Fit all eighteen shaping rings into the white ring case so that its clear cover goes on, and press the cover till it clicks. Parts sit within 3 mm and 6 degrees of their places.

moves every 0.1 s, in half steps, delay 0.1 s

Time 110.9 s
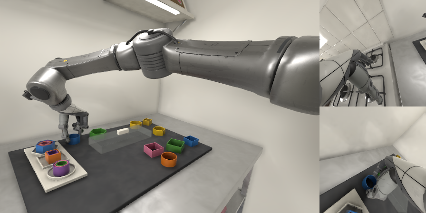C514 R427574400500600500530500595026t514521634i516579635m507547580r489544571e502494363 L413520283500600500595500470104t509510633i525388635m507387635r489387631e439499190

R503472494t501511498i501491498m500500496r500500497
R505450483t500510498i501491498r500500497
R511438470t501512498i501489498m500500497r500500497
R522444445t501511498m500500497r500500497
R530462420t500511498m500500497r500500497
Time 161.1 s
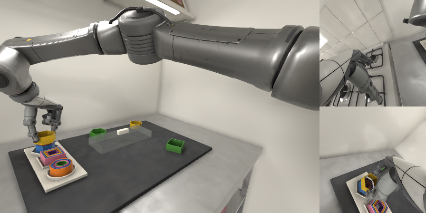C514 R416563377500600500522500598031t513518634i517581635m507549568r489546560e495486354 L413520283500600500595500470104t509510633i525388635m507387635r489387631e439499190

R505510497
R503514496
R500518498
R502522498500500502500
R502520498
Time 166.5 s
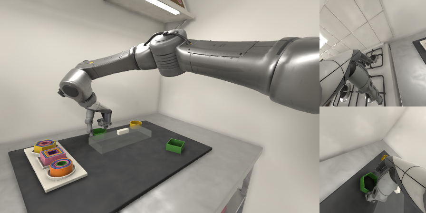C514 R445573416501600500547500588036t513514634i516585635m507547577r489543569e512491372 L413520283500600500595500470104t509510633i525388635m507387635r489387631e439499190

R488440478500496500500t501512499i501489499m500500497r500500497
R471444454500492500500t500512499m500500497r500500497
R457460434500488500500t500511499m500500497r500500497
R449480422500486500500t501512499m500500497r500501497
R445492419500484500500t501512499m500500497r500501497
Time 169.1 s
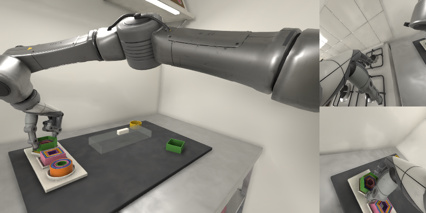C514 R416570377499600499523501597036t513515634i517585635m507548568r489547560e494490354 L413520283500600500595500470104t509510633i525388635m507387635r489387631e439499190

R502506498t500511499
Rt500511499
Rt500511499
Rt500511499
Rt500509499i501492499
R503498496t500503500i500497500
R503500496t500499500i500501500
hold
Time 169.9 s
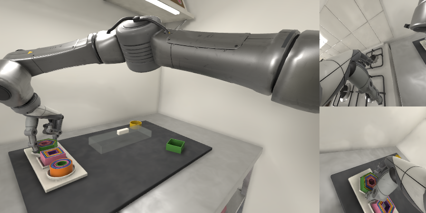C514 R416571376500600499522501597038t513514634i517586635m507548568r489547560e494491354 L413520283500600500595500470104t509510633i525388635m507387635r489387631e439499190

Rt500499500i500501500
Rt500499500
R502496498t500497500i500503500
R502484498t499494500i500507500m500499504r500499503
R504470501m500499507r500497506
R511452508t500498500m500499508r500497507
R522440522m500500507r500498507
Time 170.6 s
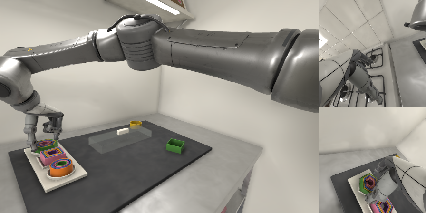C514 R417567377500600499522501597047t511507634i516594635m507547573r489544565e495487355 L413520283500600500595500470104t509510633i525388635m507387635r489387631e439499190

R543452546500502500500
R561474568m500500503r500500503
R567490579
R567496581500502498500
R567498579500504498500
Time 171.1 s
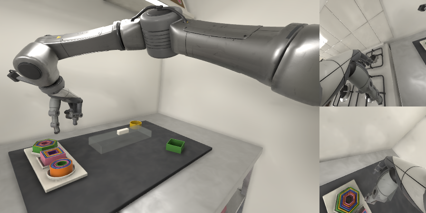C514 R428559391499600499523501597047t512508634i516594635m507547580r489543571e507481365 L413520283500600500595500470104t509510633i525388635m507387635r489387631e439499190

R566496577
R566496575500502500500
R568496577
R567498579502502500500
R567496579502504500500
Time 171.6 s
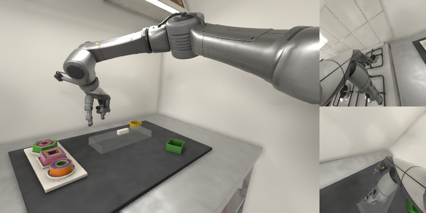C514 R448559416500600499526501597047t512508634i516594635m507547580r489543571e526480378 L413520283500600500595500470104t509510633i525388635m507387635r489387631e439499190

R566496577
R568496577
R568498577502502498500e534508516
R566498577e528508513
R563502572500504500500e522514512
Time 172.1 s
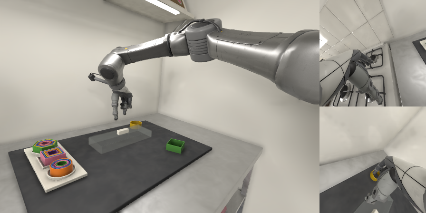C514 R464559436500600499527501596047t512508634i516594635m507547580r489543571e537481383 L413520283500600500595500470104t509510633i525388635m507387635r489387631e439499190

R558510565
R544520550502502500500
R531528532
R516526513
R508518503
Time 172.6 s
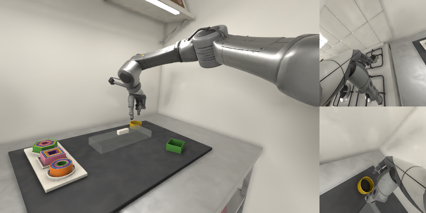C514 R478564452501600499530501596047t512508634i516594635m507547580r489543571e543485386 L413520283500600500595500470104t509510633i525388635m507387635r489387631e439499190

R502506498
hold
hold
R503506496
R503516494
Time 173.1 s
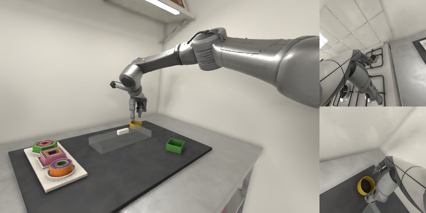C514 R478567453500600500530500596047t512508634i516594635m507547580r489543571e542487386 L413520283500600500595500470104t509510633i525388635m507387635r489387631e439499190

R503524496
R503526496i500498500
R503520496t501503500i500495500
R501510496502500502500t501507500
R501504496t502509500i500495500
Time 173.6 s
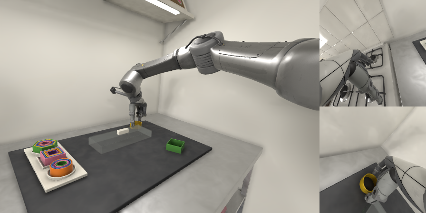C514 R479573453501600500530500596045t512508634i516592635m507547580r489543571e542489386 L413520283500600500595500470104t509510633i525388635m507387635r489387631e439499190

Rt501502500i500495500
Rt501502500i500495500
R503494496t500498500i500499500
R503484496t500505500i500496500m500500499r500500499
R503468496t500510499i500492499m500500496r500500497
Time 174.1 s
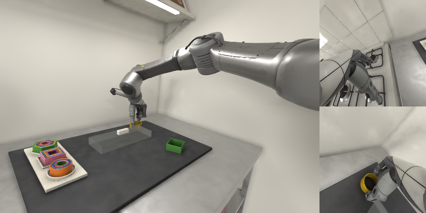C514 R479574453500600500530500595037t513514634i516586636m507547580r489543571e542489386 L413520283500600500595500470104t509510633i525388635m507387635r489387631e439499190

R498444489t501511499i501491499
R494426477t501512499i501489499m500500496r500500497
R487430449t500512499i501488499m500500497r500500497
R477446425t501511499m500500497r500500497
R471468410t501511499m500500497r500500497
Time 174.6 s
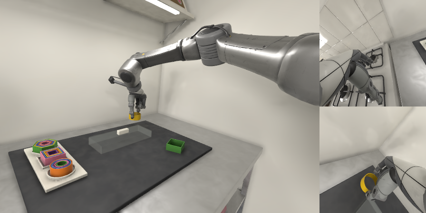C514 R477560447499600500530500596034t513516634i516585635m507547574r489543567e545482386 L413520283500600500595500470104t509510633i525388635m507387635r489387631e439499190

R467488401t501512499m500500497r500501497e476478488
R467498399498500498500t501512499m500500497r500501497
R467498397t501512498m500500497r500501497
R467498397t501512498m500501498r500501498
R467500397t500512498m500501498r500501499
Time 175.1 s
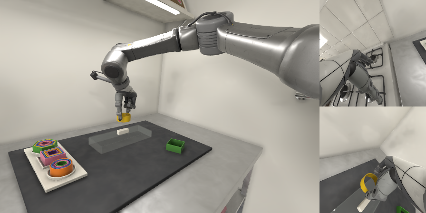C514 R467556419499600501529499596034t513516634i516585636m507547569r489545561e541475382 L413520283500600500595500470104t509510633i525388635m507387635r489387631e439499190

R467500399t500511499m500501499r500502499
R467498397t500511499m500501499
R467498397t500511499e444494474
R467500399t500512499e440494469
R467498397t500512499
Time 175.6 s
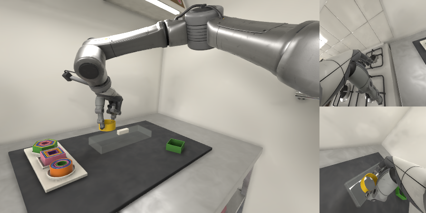C514 R458556392500600501530499596035t513516634i516585636m507549567r489547560e529472377 L413520283500600500595500470104t509510633i525388635m507387635r489387631e439499190

R469498399t500512499
R467498399t500512499
R469500401t500512499
R470502403t500512499
R473506412t500512499
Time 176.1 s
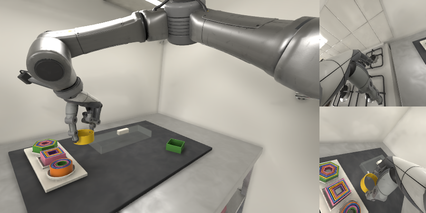C514 R449556367500600500530500595035t513516634i516585636m507549567r489547560e517472369 L413520283500600500595500470104t509510633i525388635m507387635r489387631e439499190

R478516431t500512499
R486524451t500512498
R494524475t500512498
R500518490t500511498
R503508496t500511499
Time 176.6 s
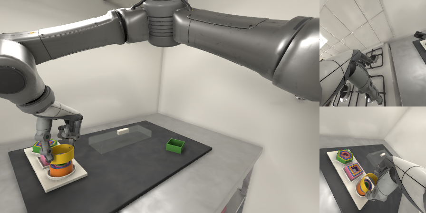C514 R444562351500600500530500595035t513516634i516585636m507549567r489547560e506476362 L413520283500600500595500470104t509510633i525388635m507387635r489387631e439499190

R502500498t500511499
Rt500512499
Rt500512499
Rt500512499
Rt500512499
R502498498t500512499
R502500500t500512499
Rt500512499e493498493
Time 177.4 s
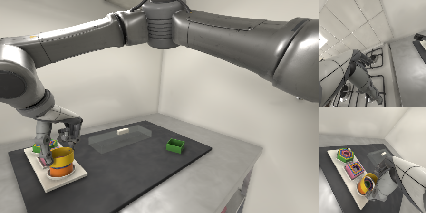C514 R444563351500600500530500596035t513516634i516585636m507549567r489547560e506476362 L413520283500600500595500470104t509510633i525388635m507387635r489387631e439499190

Rt500512499
Rt500512498
Rt500512498
Rt500512499
R503502496501500504500t500511499
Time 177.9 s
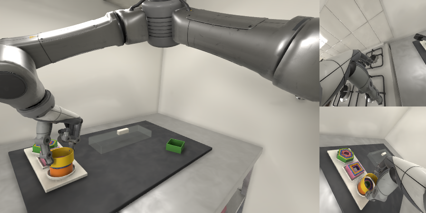C514 R444563351500600500530500596035t513516634i516585636m507549567r489547560e505475362 L413520283500600500595500470104t509510633i525388635m507387635r489387631e439499190

R503508496t500511499
R502512498t500512499
R502516498t500512499
R502522498t500512499
R502522498t500512499
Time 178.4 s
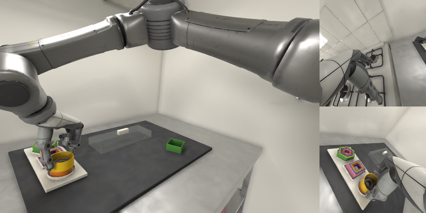C514 R444568351498600501530500596035t513516634i516585636m507549567r489547560e505478362 L413520283500600500595500470104t509510633i525388635m507387635r489387631e439499190

R502518498t500512498
R502510498t500512498
Rt500512498
Rt500511499
Rt500511499
Rt500511499
R500500498t500506500i501494500
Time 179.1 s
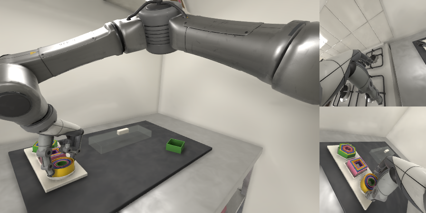C514 R444571351498600501530500596035t513516634i516585636m507549567r489547560e504479362 L413520283500600500595500470104t509510633i525388635m507387635r489387631e439499190

Rt500501500i500501500
R502500498t500499500
hold
Rt500499500i500501500
Rt500499500
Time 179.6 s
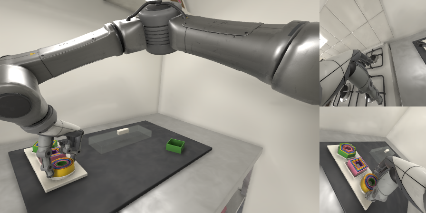C514 R444571351498600501530500596039t513514634i516587636m507549567r489547560e504480362 L413520283500600500595500470104t509510633i525388635m507387635r489387631e439499190

R503492496t499495500i500505500m500500501r500500501
R503482496t499493500i500507500m500499506r500498505
R510466504t499495500r500499505
R522452512m500500506r500499506
R544458526500502500500t500501500m500500506r500499505
R568476542t500501500m500499506r500498505
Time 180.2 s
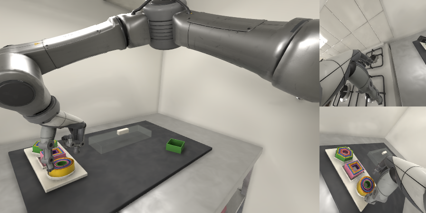C514 R446565352498600501530500596048t511507634i516594636m507548574r489545566e507476364 L413520283500600500595500470104t509510633i525388635m507387635r489387631e439499190

R582490551
R586496554498502498500
R586498552i500499500r500500501
R586498552500502498500
R584498551
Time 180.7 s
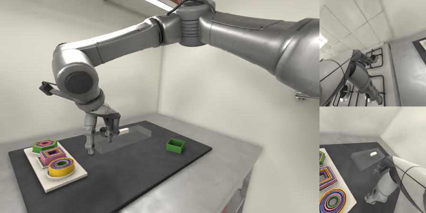C514 R470562368498600500531501595046t512508634i516594636m507547580r489543571e533471378 L413520283500600500595500470104t509510633i525388635m507387635r489387631e439499190

R584498553500504498500e580494528
R584496551
R584496551
R586498552500502498500
R586498552
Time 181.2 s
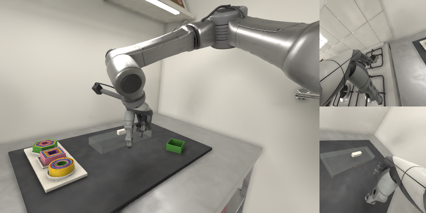C514 R490561381498600500533501595046t512508634i516593636m507547580r489544571e554471384 L413520283500600500595500470104t509510633i525388635m507387635r489387631e439499190

R584498551500502498500
R584498551
R582500551502504498500
R577504546
R564510538500502498500
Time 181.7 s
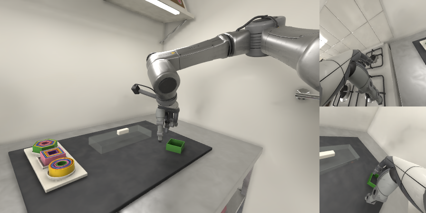C514 R516562397499600500535500594046t512508634i516593636m507547580r489544571e587476385 L413520283500600500595500470104t509510633i525388635m507387635r489387631e439499190

R550518529
R531522518
R515518507
R506510501
hold
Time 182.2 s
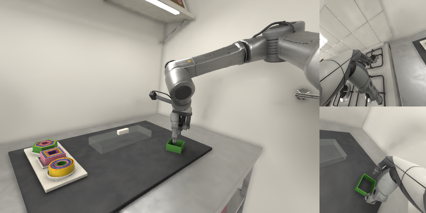C514 R525567404500600500535500594046t512508634i516593636m507547580r489544571e593477384 L413520283500600500595500470104t509510633i525388635m507387635r489387631e439499190

hold
hold
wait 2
R499498496
hold
hold
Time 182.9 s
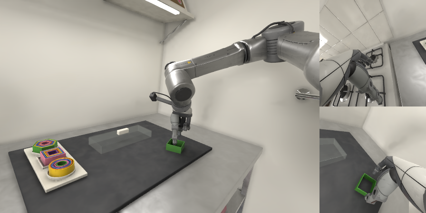C514 R525568403500600500535500594046t512508634i516593636m507547580r489544571e593477384 L413520283500600500595500470104t509510633i525388635m507387635r489387631e439499190

hold
R502506498
R504514499
R502520498
R502522498
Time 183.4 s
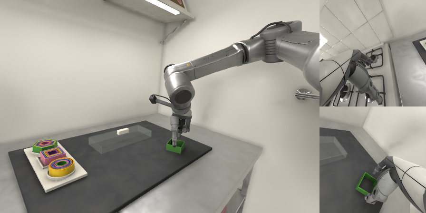C514 R525571403500600500535500594046t512508634i516593636m507547580r489544571e591477385 L413520283500600500595500470104t509510633i525388635m507387635r489387631e439499190

R502518498t501504500i500496500
R502510498t501507500i500492500
R503504496t502509500i500496500
Rt501503500i500496500
R500498498t500498500i500499500
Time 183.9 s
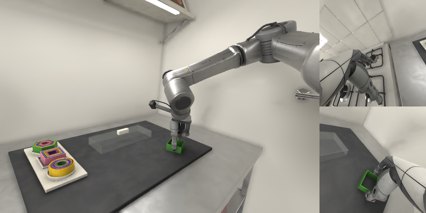C514 R525574404500600500535500594037t513515634i516588636m507547580r489544571e590477385 L413520283500600500595500470104t509510633i525388635m507387635r489387631e439499190

R500496498t499502500i500493500m500500499r500500499
R500484498t500508499i501490499m500500497r500500497
R499468496t500511499i501489499m500500496
R489446492502502500500t500511499r500500497
R472432485502504500500t501513499i501489499m500500497r500500497
